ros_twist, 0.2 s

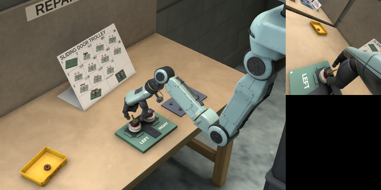R 599 68 102, 0 0 -100, 81 59 0, 24, tips 19 26 149, 19 86 150, 8 52 89, -14 48 79. Base. Camera -394 1164 1390, 51 -60 -62, -75 -66 1

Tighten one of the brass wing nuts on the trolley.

twist: {linear: {x: 0.000, y: 0.000, z: 0.000}, angular: {x: 0.00, y: 0.00, z: 0.00}}
gripper: {position: 0.016}
thumb: {thumb_x: 0.000, thumb_y: 0.013, thumb_z: 0.000}
index: {index_x: 0.005, index_y: -0.021, index_z: 0.000}
middle: {middle_x: 0.000, middle_y: 0.000, middle_z: 0.000}
ring: {ring_x: 0.000, ring_y: 0.000, ring_z: 0.000}
cmd_vel: {linear: {x: 0.000, y: 0.000}, angular: {z: 0.00}}
